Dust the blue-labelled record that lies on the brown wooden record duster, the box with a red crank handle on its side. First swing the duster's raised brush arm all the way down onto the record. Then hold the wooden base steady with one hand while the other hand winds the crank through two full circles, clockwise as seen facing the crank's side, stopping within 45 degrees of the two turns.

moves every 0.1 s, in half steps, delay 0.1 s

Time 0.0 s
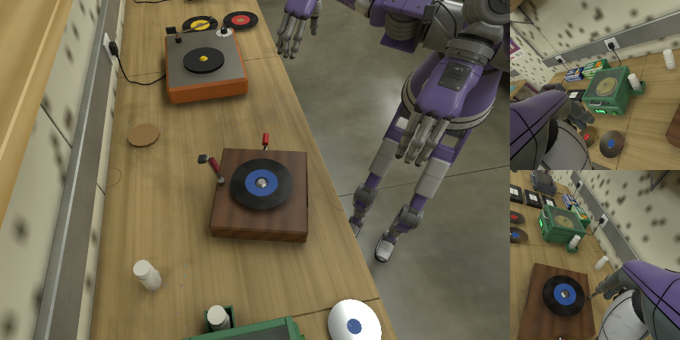C552 R529610433500600500444500417096t515488623i521606624m504606625r487607622e541602517 L572609354500600500556500583096t515512623i521394624m504394625r487393622e653584346

hold
Rm500498500
Ri498500500m500481499r500489501
Ri496500500m500456485r500458494
Ri495500500m502445462r502437467
Rm502459456r503450448
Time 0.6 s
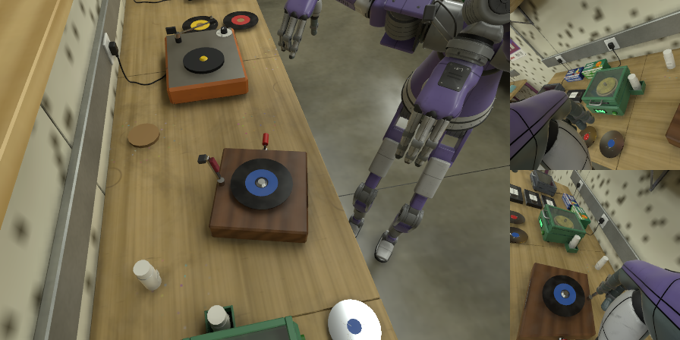C552 R529610433500600500444500417085t515488623i518605624m504572617r487576620e541602517 L572609354500600500556500583096t515512623i521394624m504394625r487393622e653584346

Ri498500500m502483469r502478458
Rr501496480
Rm500499494r500499493
Ri500499500m500500496r500500494
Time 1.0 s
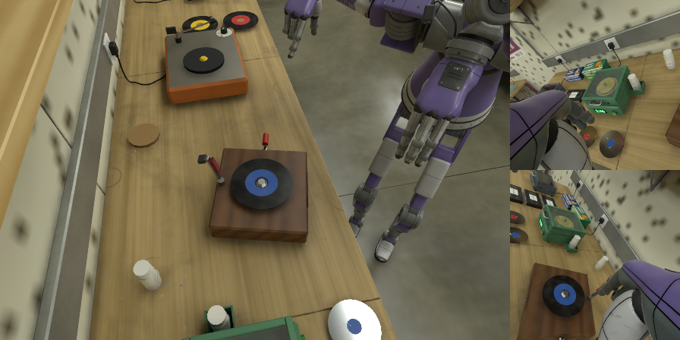C552 R529610433500600500444500417072t515488623i515605624m506544578r490539571e541602517 L572609354500600500556500583096t515512623i521394624m504394625r487393622e653584346

R495504495t500503501i500497501 L500502500
R488510487t500511503i500490503m500500497r500500497 L500504498500502500500
R475520474t500504501i500497501m500500499r500501500 L501508494500506502500
R460532459t500504501i500493502r500501500 L502512492500510502500
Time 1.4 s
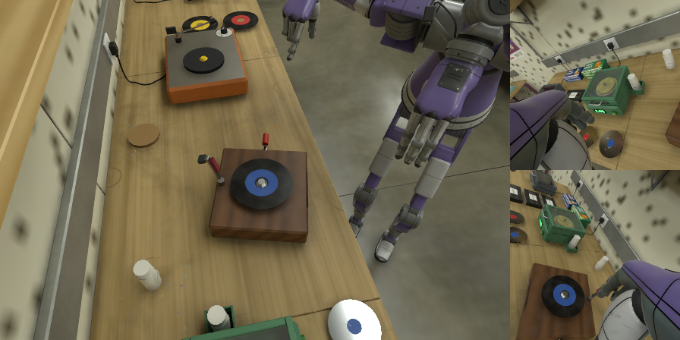C552 R526612430500600500444500417061t515495625i516598626m506544573r490540565e539603514 L572610353500600500557500582096t515512623i521394624m504394625r487393622e654585346

R446544446t500510502i500486502m500500498r500501498 L502516490500514502500
R438552436t500503500i500499499m500500501r500500501 L501520488498516502500
R438552436493512503500t500506499i500498498r500500501 L501526484497518503500
R446546446484530507500t500501500i500503500m500500501r500500501 L504530482499522506500
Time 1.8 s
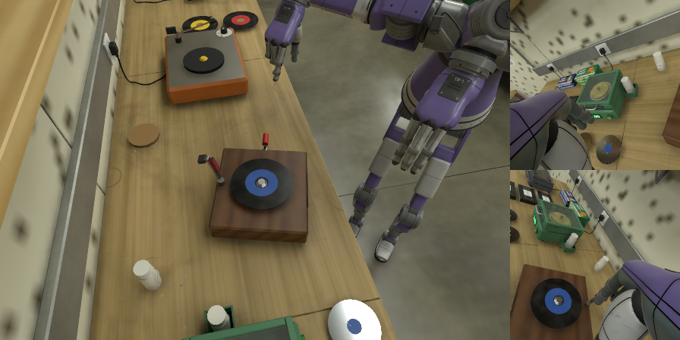C552 R516621420501600500444500417052t515500626i516591627m506543573r490540566e533610506 L572613351498600499565502576096t515512623i521394624m504394625r487393622e656587344

R458540458475550511500t500513501i500488501m500500497r500500497 L506534481499526506500
R466534466468562514500t500499499i500498499m501500500r500499500 L508536479497528505500
R470532467464568515500t500503498i500498498m500500501r500500501 L505542475497530505500
R470534467462572516500t500501498i500500498 L504546472497534505500
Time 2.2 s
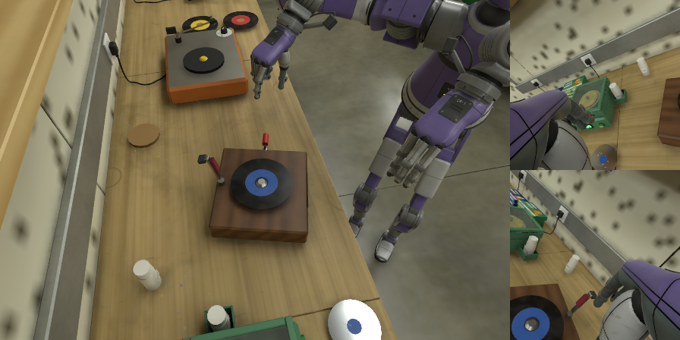C552 R507628411491598484419483444044t515506626i516586626m506543573r490540565e531613503 L573620347494600498578506563096t515512623i521394624m504394625r487393622e663595339

R470534467462572514500t500507499 L506548473499534506500
R472532467462570514500t500504500i500495500 L505544475498534508500
R472536467462572514500t500505500i500494500e481578406 L505546475498534508500e543540491
R475538466462574514500t500504500e484550403 L505546475496534507500
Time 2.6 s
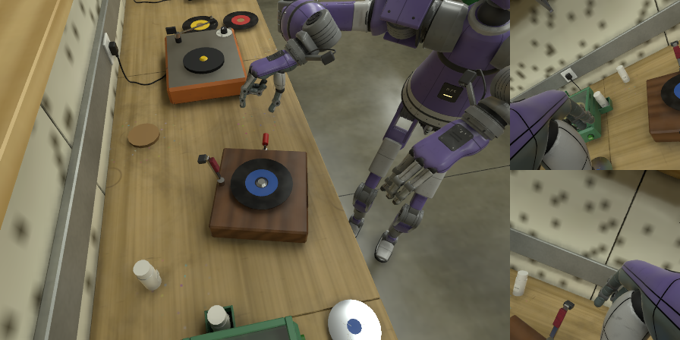C552 R500635403470590468406467496038t515511624i516583625m506544574r490540566e528625492 L574629342489599498590511542096t515512623i521394624m504394625r487393622e671605336

R478530471469562512500i500495500e486514419 L505540478497528505500
R486518481479540510500t500503500e488484448 L503526486499518504500
R490512488486526507500t500506500i500493500m500500499r500500499e491474467 L501516494500510502500
R491512492489522506500t501516498i501484497m500500497r500500497e492474470 L501512496500508502500
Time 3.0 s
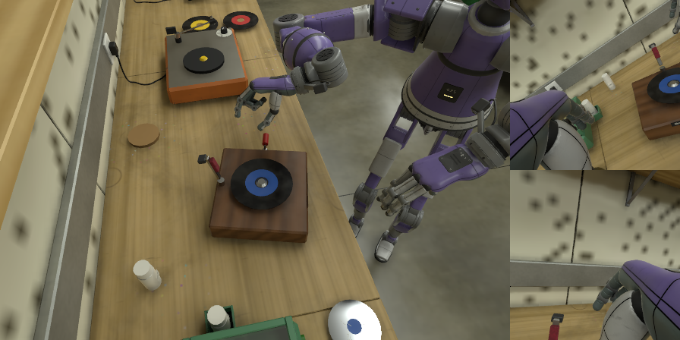C552 R495641398451580467415463537030t515515624i516577625m506544574r490540566e525630477 L575637338485599499596514525096t515512623i521394624m504394625r487393622e677611335

R492510490489522504500t500502500i500498500m500500501r500499500e494478470 L501510494500510502500
R493512486489520502500t499496501i499506501m500500501r500500501e495470468 L502514492500510502500
R493512486489522502500t499492501m500500502e493442466 L502512492500508502500
R490516488489526504500e493420456 L501514494500510502500
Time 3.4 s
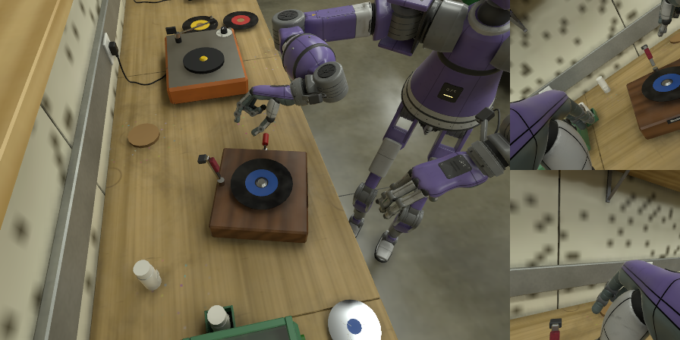C552 R493643395444576468422465552025t515519625i515575626m506543574r490540566e524624471 L575639337484599499597516519096t515512623i521394624m504394625r487393622e679613335

R488516489487530505500e499418447 L501516494500510502500
R486518487485532505500e504434442 L502518492500512502500
R487514485482532506500e509448437 L502514492498512502500
R484526480480542506500e516462417 L502524492500514502500
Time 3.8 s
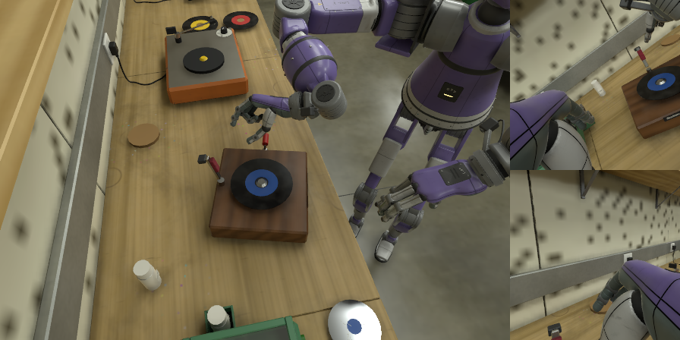C552 R490646393434570474439469573028t515516624i515577626m506543574r490540566e524607457 L575643335483599500598517510096t515512623i521394624m504394625r487393622e680616335

R480530471471556510500e525478393 L502520490499516504500
R476538466467566511500e533500384 L503526488499516504500
R475538464466566513500e538526387 L502526488499516504500
R478532471469558510500e540528406 L502516492497514503500
